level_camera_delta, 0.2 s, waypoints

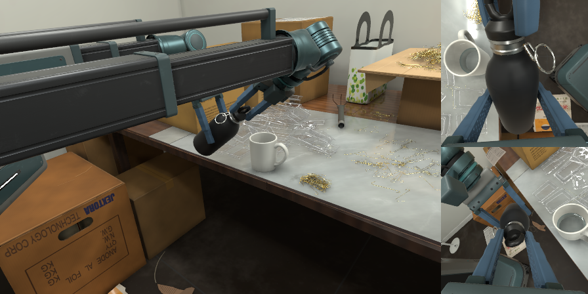R 32 233 679, -60 65 47, 79 56 24, 37. L -30 306 729, 23 96 -18, -62 0 -78, 68. Camera 441, -4 43 90, 100 9 0

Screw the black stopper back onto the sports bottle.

R499499501461542532489 L500500500501500501489
